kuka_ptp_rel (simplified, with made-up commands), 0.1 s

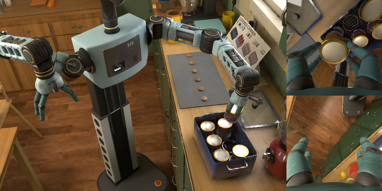R joints 41 134 -13 119 -43 102 102, 265 -396 1409, 0 0 -100, 0 100 0, 112, tips 19 -66 131, 19 66 131, -19 66 131, -19 -66 131. L joints 86 27 -84 56 -98 109 -43, 557 252 1166, -25 18 -95, 30 -92 -26, 55, tips 20 34 130, 19 -37 131, -19 -36 131, -19 35 131. Torso joints 902. Base. Camera 1077 -619 2081, -61 45 -65, 64 76 -8

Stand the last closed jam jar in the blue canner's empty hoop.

R: PTP_REL {A1 0.09, A2 -0.01, A3 -0.10, A4 -0.01, A5 -0.04, A6 0.02, A7 -0.06}
L: PTP_REL {A1 0.01, A2 0.00, A3 0.01, A4 0.07, A5 0.01, A6 0.02, A7 0.07}
L: GRIP(40.2)
SET_base({forward 7.5, left -5.7, turn_left 0.00})
